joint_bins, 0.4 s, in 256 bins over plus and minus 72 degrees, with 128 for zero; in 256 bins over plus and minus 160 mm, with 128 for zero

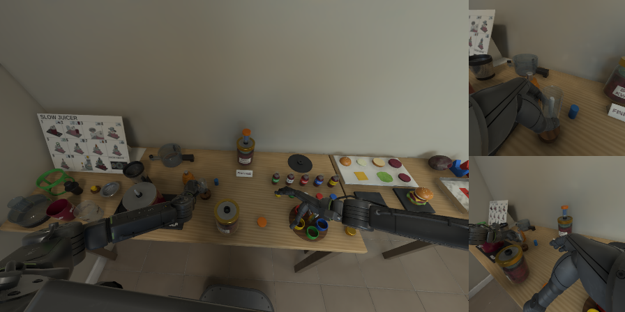R joints 78 66 -122 118 32 3 90, 391 -122 210, -24 71 -66, 95 33 0, 81, tips 13 -21 98, 18 99 100, 4 100 99, -11 100 97, -24 97 79. L joints 25 46 -69 98 -19 -53 149, 513 198 84, 51 -46 -73, -67 -75 0, 17, tips 13 -18 105, 12 -57 105, 6 -36 54, -8 -34 49, -18 -34 45. Torso joints 881. Camera 131 9 749, 66 8 -75, 12 -99 0

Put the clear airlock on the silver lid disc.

129 128 128 128 128 128 128 255 128 128 128 128 128 128 128 128 128 128 128 128 128 128 128 132 137 126 162 138 110 115 6 128 128 128 128 128 128 128 127 128 127 127 127 128 127 127 127
